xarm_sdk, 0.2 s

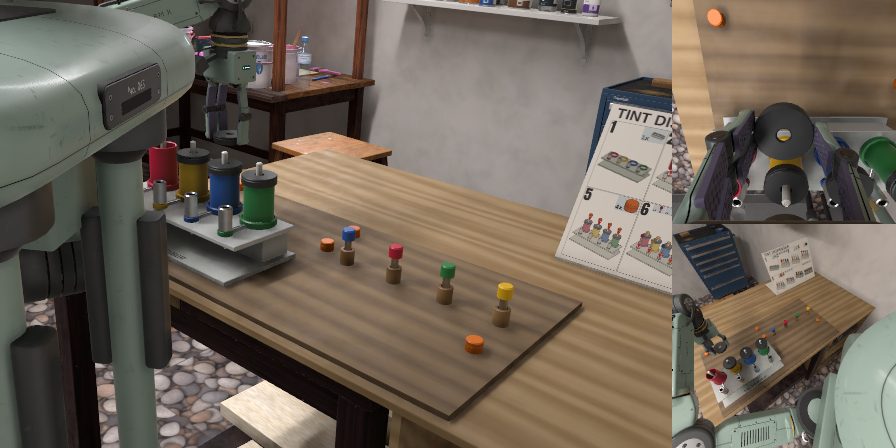R 694 -105 179, 1 0 -100, -57 -82 0, 56. Base. Camera -534 -393 498, 93 6 -36, 9 -99 6
arm.set_servo_cartesian([693.7, -104.6, 179.3, -179.8, -0.4, -34.6])
arm.set_gripper_position(399)
base.move(0.0, 0.0, 0.0)

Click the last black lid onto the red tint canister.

arm.set_servo_cartesian([683.0, -58.8, 204.2, -179.8, 0.0, -34.7])
arm.set_gripper_position(336)
base.move(-0.1, 0.0, 0.0)
